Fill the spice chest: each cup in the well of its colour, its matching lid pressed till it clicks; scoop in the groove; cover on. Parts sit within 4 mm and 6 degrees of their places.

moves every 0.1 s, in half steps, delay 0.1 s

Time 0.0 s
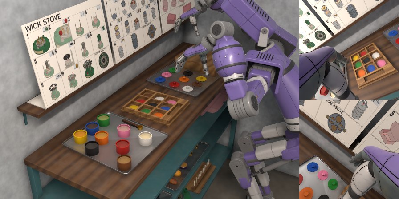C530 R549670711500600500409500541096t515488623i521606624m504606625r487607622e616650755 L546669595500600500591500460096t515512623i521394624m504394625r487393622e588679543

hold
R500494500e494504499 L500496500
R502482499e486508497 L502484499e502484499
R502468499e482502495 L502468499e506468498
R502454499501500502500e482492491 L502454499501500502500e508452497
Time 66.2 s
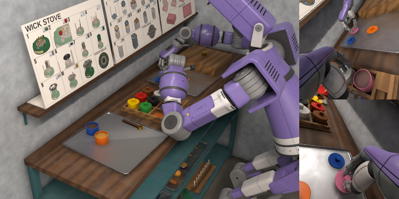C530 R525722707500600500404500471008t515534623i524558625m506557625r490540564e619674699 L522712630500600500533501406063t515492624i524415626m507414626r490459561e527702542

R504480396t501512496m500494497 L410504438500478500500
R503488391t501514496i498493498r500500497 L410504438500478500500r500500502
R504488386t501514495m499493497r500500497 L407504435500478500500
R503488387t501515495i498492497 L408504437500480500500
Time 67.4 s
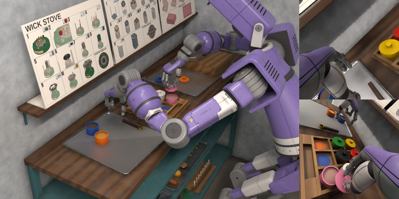C530 R528712641500600500404500471007t515535623i523558625m506557625r490542556e608676695 L464714589500600500573500431063t515492624i524415626m507414626r490459566e525693519

R501514477t500512496i499493498m500494498r499501500 L420504446499480503500
R499510491t500509497i499495498m500496498 L430506454499480503500
L446510464498480501500
R500500500 L465514478500486500500
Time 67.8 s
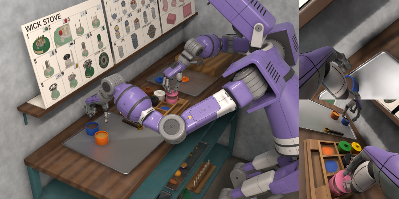C530 R528714634500600500404500471008t515535623i523558625m506557625r489543556e604678693 L447715577500600500582500443063t515492624i524415626m507414626r490459566e522690520

L482516488501492502500
L492510496
L499504498
hold
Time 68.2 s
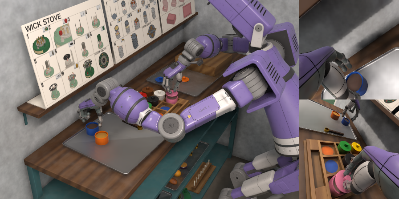C530 R528714634500600500404500471008t515534623i523558625m506557625r489543556e604678693 L442718574500600501586500449063t515492624i524415626m507414626r490459566e522689521

hold
R500512500 L500512500
R501524497 L500524500
R501526497 L501526502
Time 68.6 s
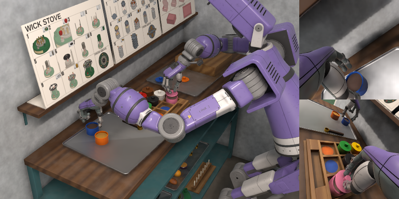C530 R528714634500600500404500471008t515534623i523558625m506557625r489543556e604679693 L442719574500600501586501449063t515492624i524415626m507414626r490459566e522690521

R500522500e504504499 L501520502t500497500i499502500m500503500
R500522500e504504499 L500514500t500492500i499508500m500505500
R500526500t500507498i500496499m500497499e504508499 L500508500t500495500i500506500
Rt500503500i500499500m500499500 Lt500496500i500505500m500505500
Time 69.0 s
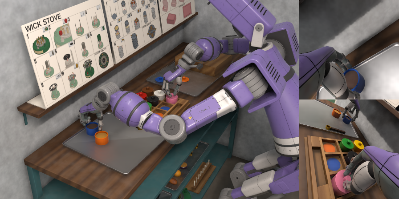C530 R528718634500600500404500471008t515534623i523557624m506557624r489543556e605680693 L442723574500600501586501449058t515490625i524417626m507417626r490459566e523691521

R501522502t500501500i500501500m500501500 Lt500496500i500499500m500505500
R500510500t500499500i500502500m500502500 Lt500501500i500501500m500501500
R500496500t500498500i500503500m500503500 L498500501t500494499i500504499m500503499r500500499
R500480500t500497500i500504500m500503500 L498486501t501487498i499507499m499505498r500500497
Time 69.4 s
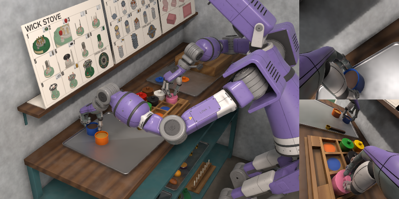C530 R528719634500600500404500471009t515534623i523558624m506558624r489543556e605680693 L442724574500600501586501449052t515487625i524420626m507420626r490459566e523692521

R499466506t500498500 L504470502500502500500t501482497i499508499m499507498
R496462529m500502500 L526458514500512500500r500500497e497486485
R491468557t500499501i500502501m500503501r500498504 L552460530500520500500t501482498i500510499m500509499r500500497
R483486584i500502501r501497506 L574466544500524500500
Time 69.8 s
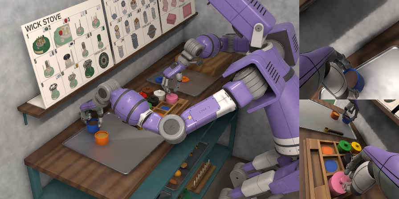C530 R527713636500600500404500471015t514531623i523562624m506561625r489543556e605677694 L444719575500600501584500446048t515485624i523422625m506421625r490459563e522690520

R479506601r501497507 L589478553499526498500i499510499r500500497
R479516611m501501500r500499506 L598486555499526498500m500509498r500499497
R479516611r500500504 L599486556500526500500
R479518608 L596486556500526500500r500499497
